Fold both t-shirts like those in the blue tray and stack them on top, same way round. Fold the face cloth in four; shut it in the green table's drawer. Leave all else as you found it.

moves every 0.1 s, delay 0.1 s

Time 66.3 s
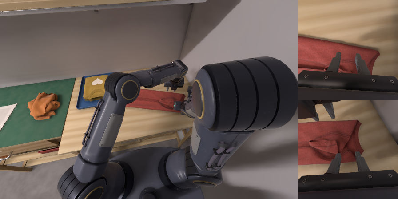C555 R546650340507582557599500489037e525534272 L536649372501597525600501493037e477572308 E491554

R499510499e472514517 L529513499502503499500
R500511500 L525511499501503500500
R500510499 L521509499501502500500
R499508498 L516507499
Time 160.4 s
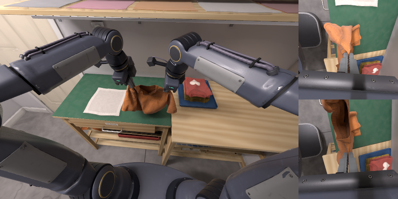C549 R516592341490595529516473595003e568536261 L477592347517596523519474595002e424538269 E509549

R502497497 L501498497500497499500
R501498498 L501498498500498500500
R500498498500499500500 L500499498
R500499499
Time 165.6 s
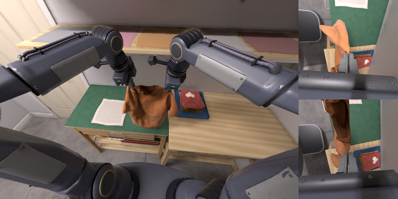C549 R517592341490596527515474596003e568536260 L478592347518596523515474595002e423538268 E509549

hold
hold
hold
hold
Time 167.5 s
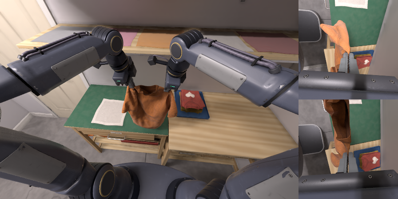C549 R517592341490596527515474596003e568536260 L478592347518596523515474595002e423538268 E509549

R510490494 L508490495
R516484491 L512484492
R519480490 L515480490
R521478489 L516478490
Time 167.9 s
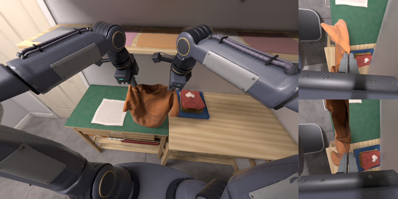C549 R521587339490596528515474595003e570536258 L481587345518596524515474595002e424538269 E509549

R521479489 L516479491
R521479489 L516479491
R520479489 L516479490
R517482491 L514482491
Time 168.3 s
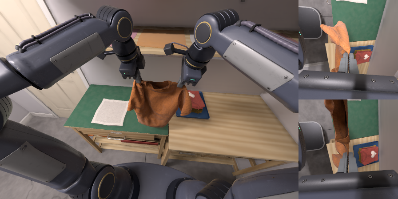C549 R530579335490596528515474595003e573536252 L488579341518596524515474595002e425538271 E509549

R512487493 L510487494
R506493496 L504493497499500500500
L501497498
hold
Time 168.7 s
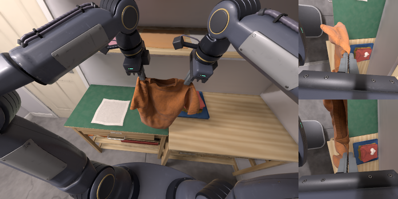C549 R534574333490596527515474596003e575536249 L491574340518596523515475596002e426538274 E509549

hold
R500499498
hold
hold
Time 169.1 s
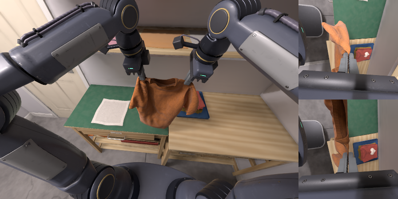C549 R534574333490596527515474595003e575536249 L491574340518596523515475596002e426538274 E509549

L499500499
hold
hold
hold
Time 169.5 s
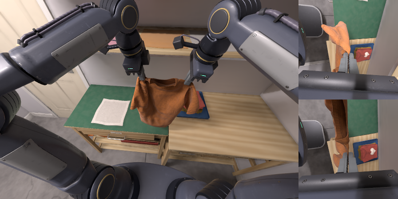C549 R534574333490596527515474596003e575536249 L491574340518596523515475596002e426538274 E509549

hold
hold
hold
hold
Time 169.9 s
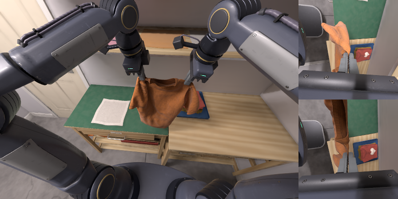C549 R534574333490596527515474596003e575536249 L491574340518596523515475596002e426538274 E509549

hold
hold
hold
hold
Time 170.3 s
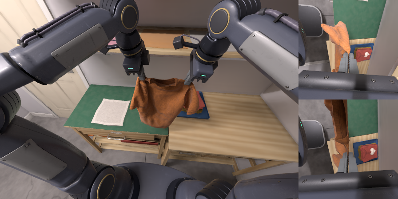C549 R534574333490596527515474596003e575536249 L491574340518596523515475596002e426538274 E509549

hold
hold
hold
hold
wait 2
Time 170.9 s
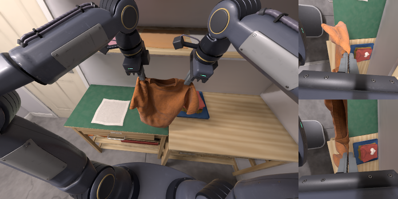C549 R534574333490596527515474596003e575536249 L491574340518596523515475596002e426538274 E509549

hold
hold
B500499500
B499495500
B498487500
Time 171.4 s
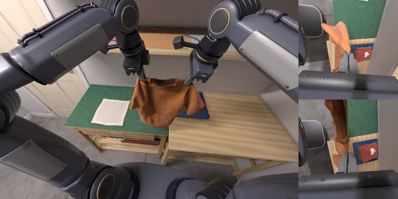C549 R534574333490596527515474596003e575536249 L491574340518596523515475596002e426538274 E509549

B498479500
B497470500
B496463499
B495457499
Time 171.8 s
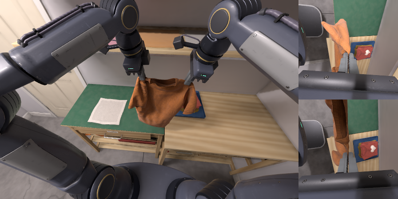C549 R534574333490596527515474596003e574536249 L491574340518596523515475596002e425538274 E509549

B494450499
B493444500
B493440499
B493435499
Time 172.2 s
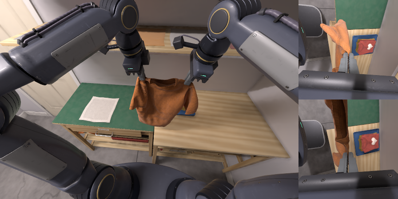C549 R534574333490596527515474596003e572536250 L491574340518596523515475596002e424538275 E509549

B492431499
B492429500
B492426499
B491423499
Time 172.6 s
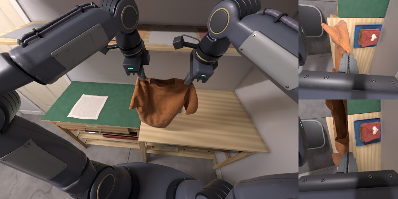C549 R534574333490596527515474595003e571536250 L491574340518596523515475596002e423538275 E509549

B491425499
B491426499
B492426499
B492429499
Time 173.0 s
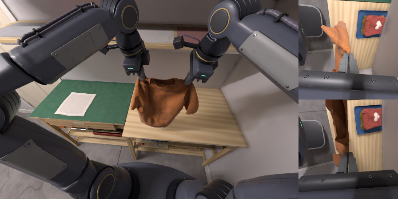C549 R534574333490596527515474595003e571536250 L491574340518596523515475596002e423538275 E509549

B492432499
B493438499
B493442500
B494446500
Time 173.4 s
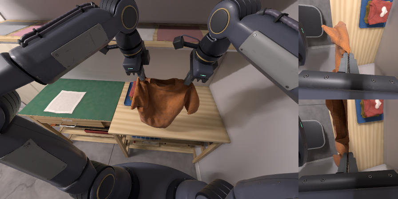C549 R534574333490596527515474595003e572536250 L491574340518596523515475596002e423538275 E509549

B495453499
B496459499
B496467499
B497475500
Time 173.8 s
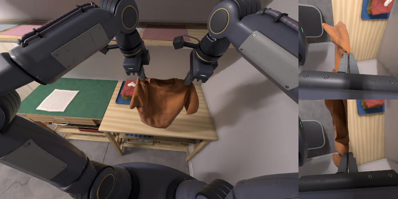C549 R534574333490596527515474596003e572536249 L491574340517596523515475596002e424538274 E509549

B498482500
B499490500
hold
hold
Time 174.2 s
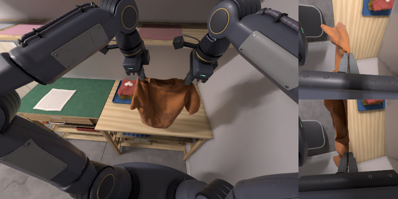C549 R534574333490596527515474595003e574536249 L491574340517596523515475596002e425538274 E509549

hold
hold
hold
hold
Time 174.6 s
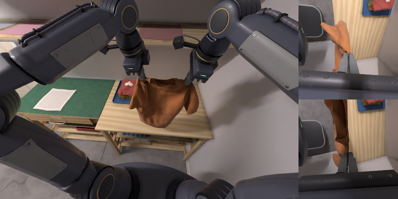C549 R534574333490596527515474596003e575536249 L491574340518596523515475596002e426538274 E509549

hold
hold
E499500
E486505
